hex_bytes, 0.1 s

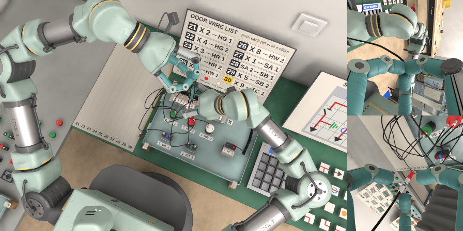R 53 914 294, -55 79 26, 2 32 -95, 34, tips 0 -25 132, 21 12 132, -22 12 133. L 47 628 267, 78 53 -34, 61 -77 19, 0, tips 0 6 133, 6 -4 134, -9 -5 131. Base. Camera 1196, 0 96 27, 100 0 0

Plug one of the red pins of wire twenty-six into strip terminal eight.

800800800800800800C2D800800800800800800800800800800800800800800800FFF800800800800800800800800800800800800
